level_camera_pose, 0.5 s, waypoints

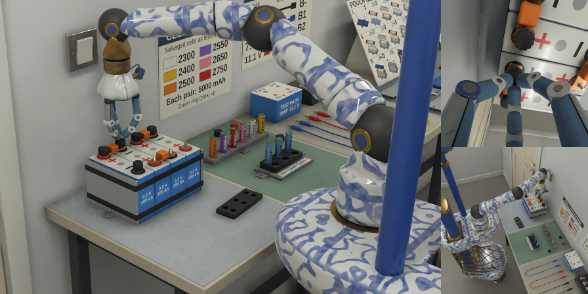R -217 693 1547, 0 100 0, 55 0 -84, 6, tips 0 -11 147, 10 6 147, -9 5 147. Base. Camera 853, 1 43 91, 100 -2 0
R446673637500600500555500416006t500500500i500500500m500500500 B500500500

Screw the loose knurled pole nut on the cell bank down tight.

R446676637500600500577500436006i501501500
